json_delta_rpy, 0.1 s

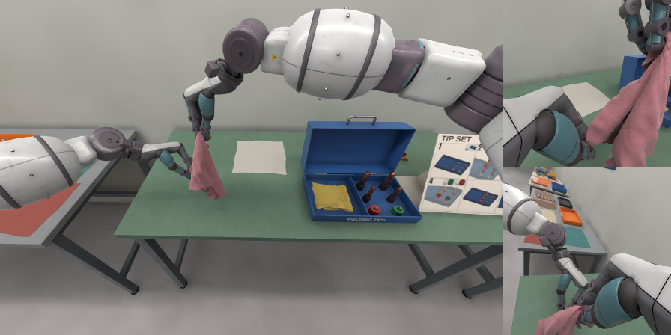R 662 139 342, -16 11 -98, 58 81 0, 0, tips 22 52 154, 33 66 156, 6 62 154. L 673 219 161, -29 -60 -75, -90 44 -1, 0, tips 20 -49 154, 26 -66 156, 6 -60 154. Base. Head 0 44. Camera 199 0 645, 72 0 -69, 0 -100 0

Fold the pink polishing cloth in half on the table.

{"right": {"position": {"x": 1.3, "y": 0.0, "z": -2.3}, "rotation": {"roll": 0.2, "pitch": 0.1, "yaw": -2.1}}, "left": {"position": {"x": 1.7, "y": 8.4, "z": 1.6}, "rotation": {"roll": 1.5, "pitch": -0.7, "yaw": 0.9}}}
